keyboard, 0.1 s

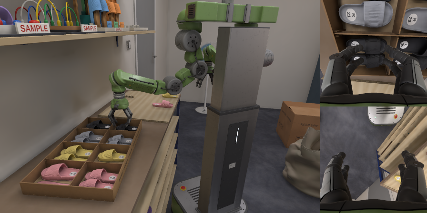R 365 412 1570, 0 100 0, -92 0 -40, 126, tips 18 -74 147, 18 74 147, -18 74 147, -18 -74 147. L -212 498 1042, 0 100 0, -100 0 8, 48, tips 18 32 146, 18 -32 146, -18 -33 146, -18 32 146. Base. Camera 575, 0 36 93, 100 -1 0

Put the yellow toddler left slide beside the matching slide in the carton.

L> d1 r5 w17
